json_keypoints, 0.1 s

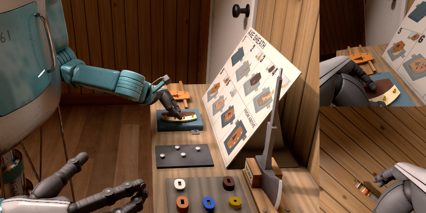R 416 -239 253, 45 89 9, 89 -45 5, 96, tips 15 -12 123, 21 106 124, 4 106 125. L 400 338 50, 62 18 -76, 28 -96 -1, 15, tips 15 -26 124, 15 -68 125, 7 -44 63. Base. Camera 584 -595 552, -22 86 -45, 97 25 -1
{"right": {"points": [362.1, -346.0, 242.3, 364.0, -213.0, 250.1, 467.4, -265.3, 255.4], "thumb": [15.0, -12.0, 123.1], "index": [21.2, 105.6, 124.3], "middle": [4.0, 106.3, 125.3]}, "left": {"points": [325.6, 316.2, 141.6, 404.6, 321.5, 49.8, 395.1, 354.7, 50.0], "thumb": [15.0, -26.4, 124.1], "index": [15.2, -67.7, 124.9], "middle": [6.6, -44.2, 63.4]}, "base": [0.0, 0.0, 0.000]}

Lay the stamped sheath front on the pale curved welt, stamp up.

{"right": {"points": [362.0, -345.9, 242.4, 363.9, -212.8, 250.1, 467.3, -265.2, 255.4]}, "left": {"points": [318.8, 345.3, 163.8, 396.6, 339.4, 68.6, 381.5, 392.4, 68.9], "thumb": [15.0, -10.0, 124.1], "index": [15.2, -84.1, 124.9], "middle": [6.6, -43.1, 70.7]}, "base": [-0.2, 0.1, 0.000]}
